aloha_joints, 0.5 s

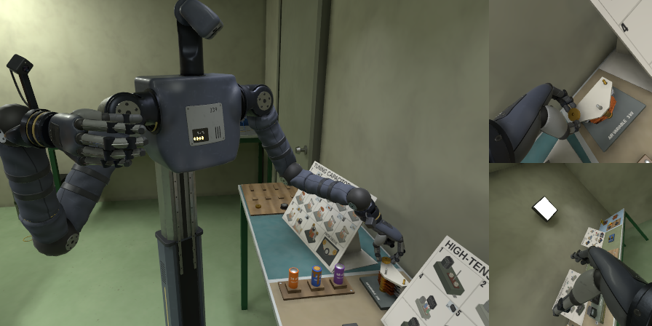R joints 13 36 44 129 91 -77 74, 422 -313 603, 32 95 -4, 95 -32 -1, 96, tips 15 -12 123, 21 106 124, 4 106 125, -13 107 122, -28 104 102. L joints 4 28 -4 93 0 -71 51, 506 423 85, -1 1 -100, -73 -68 0, 25, tips 16 -26 124, 23 -66 125, 6 -65 124, -9 -41 57, -22 -41 51. Torso joints 929. Base. Camera 939 -496 711, -75 58 -32, 62 79 0
[0.077, 0.487, -0.073, 1.621, -0.006, -1.243, 0.897, 0.26, 0.016, -0.026, 0.124, 0.023, -0.066, 0.125, 0.006, -0.065, 0.124, -0.009, -0.041, 0.057, -0.022, -0.041, 0.051, 0.222, 0.628, 0.775, 2.259, 1.587, -1.348, 1.298, 1.00, 0.015, -0.012, 0.123, 0.021, 0.106, 0.124, 0.004, 0.106, 0.125, -0.013, 0.107, 0.122, -0.028, 0.104, 0.102, 0.929, 0.000, 0.000, 0.000]

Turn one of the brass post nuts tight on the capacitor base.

[0.395, 0.177, 0.055, 1.266, -0.501, -1.760, 1.631, 0.23, 0.015, -0.029, 0.124, 0.024, -0.064, 0.125, 0.006, -0.064, 0.125, -0.010, -0.040, 0.066, -0.022, -0.039, 0.059, 0.224, 0.630, 0.775, 2.260, 1.587, -1.348, 1.301, 1.00, 0.015, -0.012, 0.123, 0.021, 0.106, 0.124, 0.004, 0.106, 0.125, -0.013, 0.107, 0.122, -0.028, 0.104, 0.102, 0.928, 0.000, 0.000, 0.000]
